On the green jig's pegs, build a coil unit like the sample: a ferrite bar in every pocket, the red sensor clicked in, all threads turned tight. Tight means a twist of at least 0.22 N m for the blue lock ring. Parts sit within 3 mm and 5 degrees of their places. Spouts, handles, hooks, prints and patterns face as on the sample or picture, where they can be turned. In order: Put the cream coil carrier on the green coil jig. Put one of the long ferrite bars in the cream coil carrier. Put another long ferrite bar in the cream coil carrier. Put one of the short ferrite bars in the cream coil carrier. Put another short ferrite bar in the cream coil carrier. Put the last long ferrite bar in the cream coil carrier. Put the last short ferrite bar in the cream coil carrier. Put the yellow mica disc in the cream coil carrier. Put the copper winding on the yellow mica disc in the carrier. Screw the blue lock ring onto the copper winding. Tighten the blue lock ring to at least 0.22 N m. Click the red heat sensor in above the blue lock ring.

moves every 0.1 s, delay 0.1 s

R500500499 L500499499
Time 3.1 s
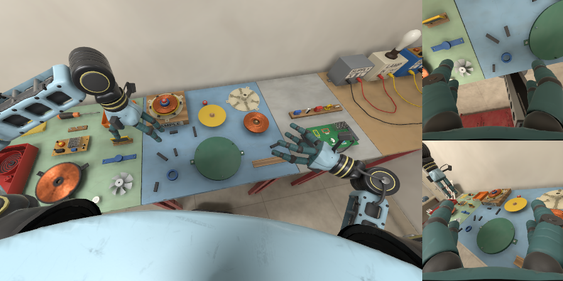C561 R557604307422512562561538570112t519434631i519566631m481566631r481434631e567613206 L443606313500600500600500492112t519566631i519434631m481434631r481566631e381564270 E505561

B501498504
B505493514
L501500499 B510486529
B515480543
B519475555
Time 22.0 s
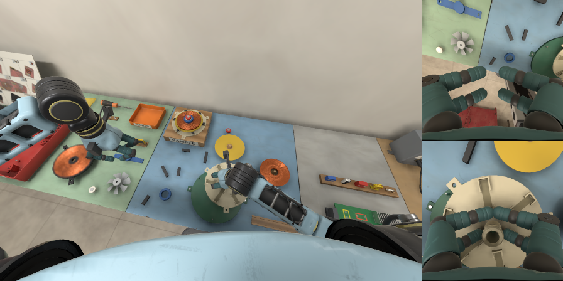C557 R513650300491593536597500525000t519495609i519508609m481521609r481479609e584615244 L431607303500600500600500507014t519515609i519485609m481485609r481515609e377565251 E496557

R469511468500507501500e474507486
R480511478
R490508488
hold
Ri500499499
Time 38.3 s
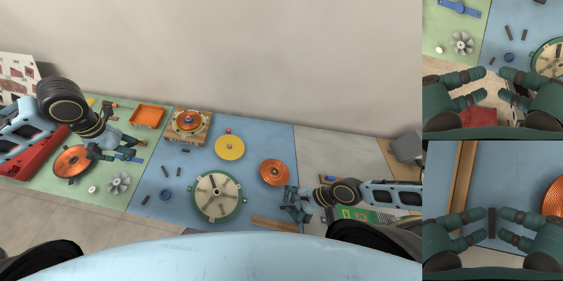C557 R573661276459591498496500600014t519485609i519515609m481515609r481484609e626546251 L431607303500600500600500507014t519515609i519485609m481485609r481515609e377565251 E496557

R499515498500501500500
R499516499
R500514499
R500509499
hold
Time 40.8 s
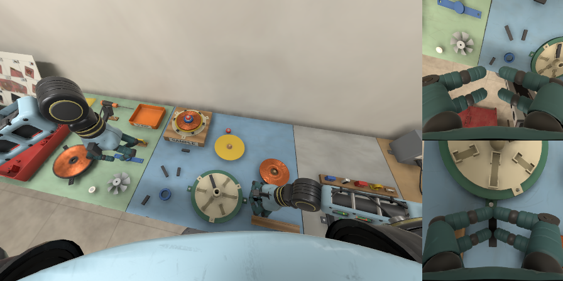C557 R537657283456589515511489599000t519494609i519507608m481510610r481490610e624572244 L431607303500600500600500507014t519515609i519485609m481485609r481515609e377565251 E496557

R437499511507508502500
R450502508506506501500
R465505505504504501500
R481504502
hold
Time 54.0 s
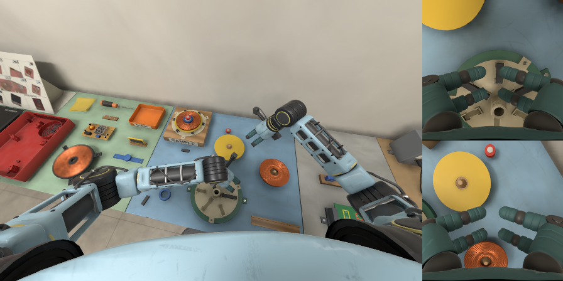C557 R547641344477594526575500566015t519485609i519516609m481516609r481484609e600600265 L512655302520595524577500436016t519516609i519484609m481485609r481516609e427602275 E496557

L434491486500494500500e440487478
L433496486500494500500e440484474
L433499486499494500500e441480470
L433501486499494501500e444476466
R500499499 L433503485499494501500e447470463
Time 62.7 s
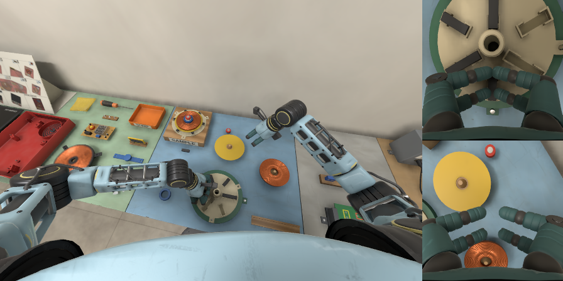C557 R548641344478594526575500566015t519485609i519516609m481516609r481484609e600600265 L495664291532595497480503402000t519506609i519493608m481490610r481510610e405592274 E496557

hold
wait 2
Lt500500499
Lt500502499i500499499m500501498r500499498
Lt500506500i500495500m500497499r500503499
Lt500508501i500492501m500494500r500506500
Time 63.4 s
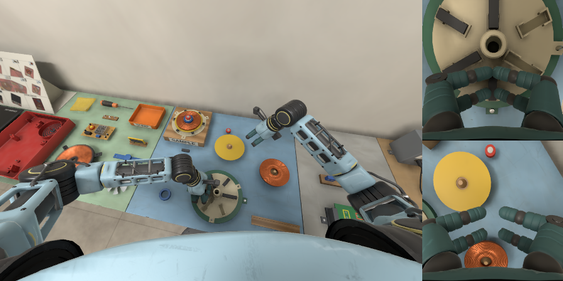C557 R548641344478594526575500566015t519485609i519516609m481516609r481484609e600600265 L495664291530595494480500402000t519508608i519492608m481490609r481510609e407592275 E496557

Lt500507501m500494500r500506500
hold
hold
hold
L500499499
L500494499
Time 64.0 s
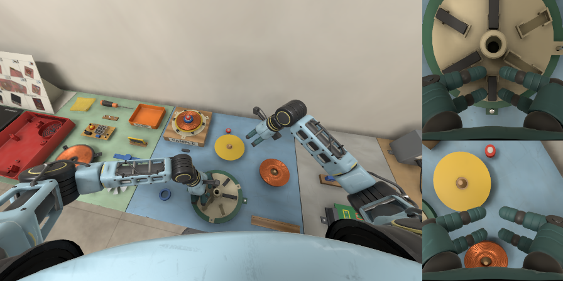C557 R548641344478594526575500566015t519485609i519516609m481516609r481484609e600600265 L495664291530595494480500402015t519516609i519485609m481484609r481516609e407592275 E496557

L499488500500498500500
L495484502500492500500
L491485504500485499500
L486488505500479499500
L483491507500476499500e483495488
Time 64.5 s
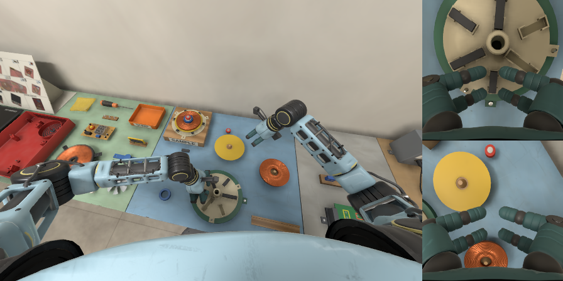C557 R548641344477594526575500566015t519485609i519516609m481516609r481484609e600600265 L493659292531595497491500400015t519516609i519485609m481484609r481516609e405591274 E496557

L481494507500475499500e483495487
L481495509500475499500
L481497509501475499500
L480498509501475499500
L480498509501475499500
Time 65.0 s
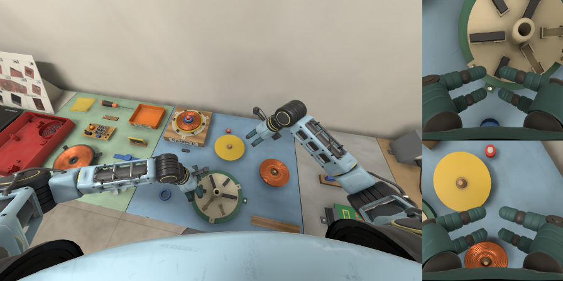C557 R548641344477594526575500566015t519485609i519516609m481516609r481484609e600600265 L485657296531594509530500405015t519516609i519485609m481484609r481516609e397590267 E496557

L480498508501475499500
L481498509501475499500
L481499508501475499500
L481499509501476499500
L481499509501476499500
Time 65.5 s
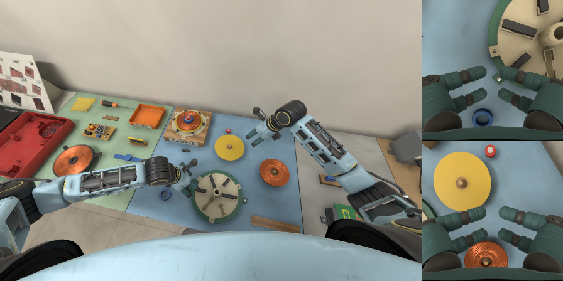C557 R548641344477594526575500566015t519485609i519516609m481516609r481484609e600600265 L478657300528594520559500419015t519516609i519485609m481484609r481516609e393589262 E496557

L481499509501475500500e494499492
L481500509501475500500e495499493
L481500509501475500500e496500493
L481500509501475499500e497501493
L481500509502475500500
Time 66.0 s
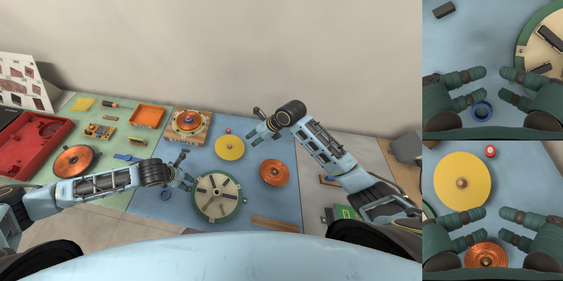C557 R548641344478594526575500566015t519485609i519516609m481516609r481484609e600600265 L469657305520593529583500445015t519516609i519485609m481484609r481516609e390589258 E496557

L481500509502475500500
L481501509502475500500
L481501509501475500500
L482501509501475500500
L482501509501475500500
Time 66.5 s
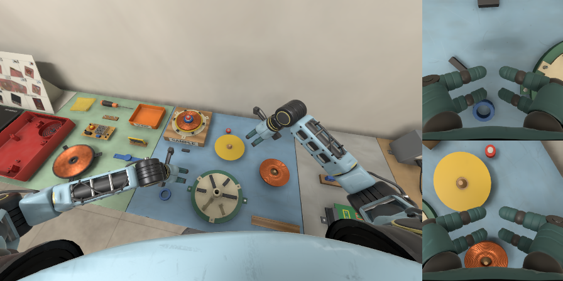C557 R548641344478594526575500566015t519485609i519516609m481516609r481484609e600600265 L461657309508593536598500478015t519516609i519485609m481484609r481516609e390590255 E496557

L482502509502475500500
L482502509502475500500e506511494
L481502509501475501500e509516489
L482502509501476501500e513521486
L482503510501476501500e516524484
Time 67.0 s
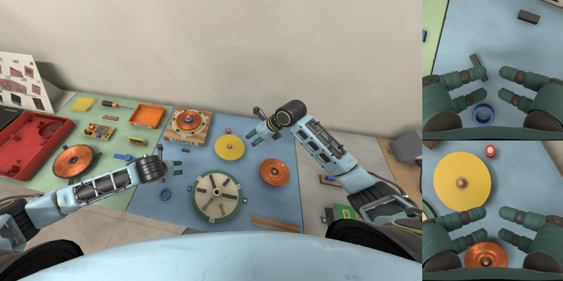C557 R548641344478594526575500566015t519485609i519516609m481516609r481484609e600600265 L453658314494592538599500517015t519516609i519485609m481484609r481516609e393596252 E496557

L482504509502475501500e519525484
L482505509502475501500e520524486
L483505508501477501500e521521488
L487506506501482501500e519517491
L492505503501487501500e515513493
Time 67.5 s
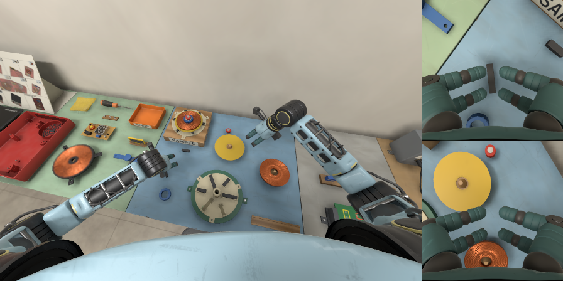C557 R548641344478594526575500566015t519485609i519516609m481516609r481484609e600600265 L446660317482592535589500546015t519516609i519485609m481484609r481516609e399603247 E496557

L496504501501493501500
hold
hold
hold
L501502499
L501505499e506505496
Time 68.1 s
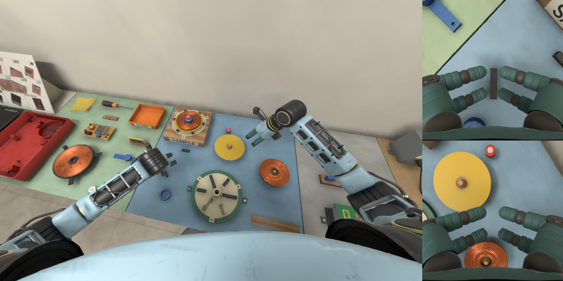C557 R548641344478594526575500566015t519485609i519516609m481516609r481484609e600600265 L444661318478591534584500554015t519516609i519485609m481484609r481516609e402607245 E496557

L501510500e511509492
L501515500e515512489
L500516500e514511489
L500514499e512508491
L500509498e507505494
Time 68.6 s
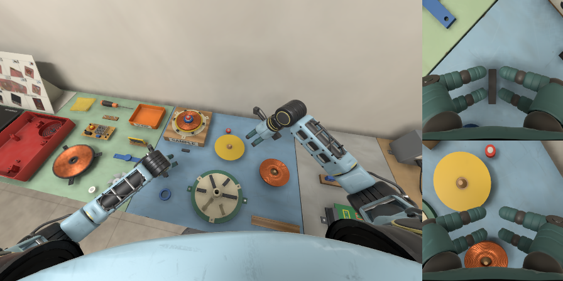C557 R548641344478594526575500566015t519485609i519516609m481516609r481484609e600600265 L444667318478591534584500554015t519516609i519485609m481484609r481516609e407610241 E496557

hold
hold
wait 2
Lt500495500i500505500m500505500r500495500
hold
Lt500495500i500505500m500505500r500495500
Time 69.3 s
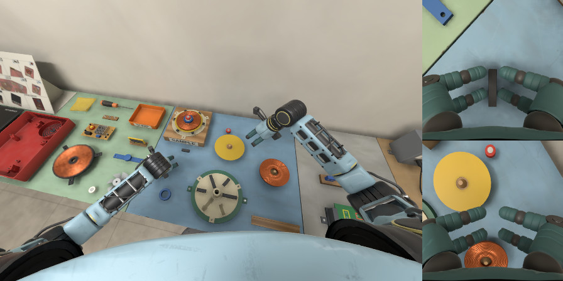C557 R548641344478594526575500566015t519485609i519516609m481516609r481484609e600600265 L445668318478591534584500554010t519513609i519487609m481486609r481514609e408611240 E496557

Lt500495500i500505500m500505500r500495500
Lt500495500i500505500m500505500r500495500
Lt500495500i500505500m500505500r500495500
L500497499500501500500t500500499i500501498m500502498r500498498
L501491499500502500500t500499497i500504496m500505495r500495495e504503495
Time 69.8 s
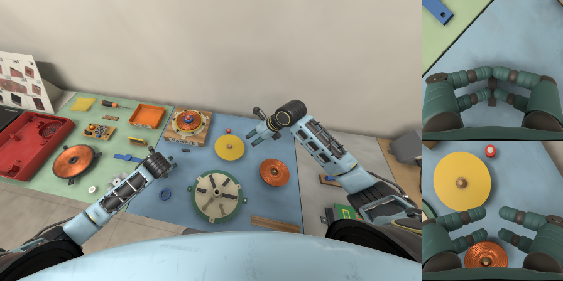C557 R548641344478594526575500566015t519485609i519516609m481516609r481484609e600600265 L445667318478591534584500554000t519506610i519493610m481491610r481510610e408611241 E496557

L507485495500507501500t500500498i500501498m500502497r500498497e509506489
L517481488500513502500t500499499i500502498m500504497r500496497e511507484
L526482481500519503500t500500501i500500499m500503498r500497498e507505486
L532485477500522504500t500500501e502502491
L534488476500523504500t500500499
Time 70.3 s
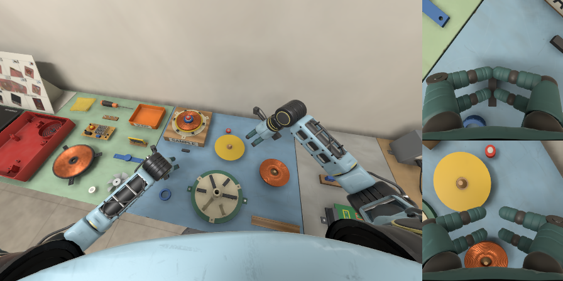C557 R548641344478594526575500566015t519485609i519516609m481516609r481484609e600600265 L450662314482591537592502540000t519507608i519493608m481490609r481510609e410613236 E496557

L534491476500523504500t500499499i500502499m500504497r500496497
L535492475501524503500t500496497i500507496m500509494r500491494
L536493475501524503500t500494496i500510493m500512491r500488491
L536494474501524503500t500497498i500505497m500508494r500492494
L536495475501523503500t500501501i500499501m500503498r500497498
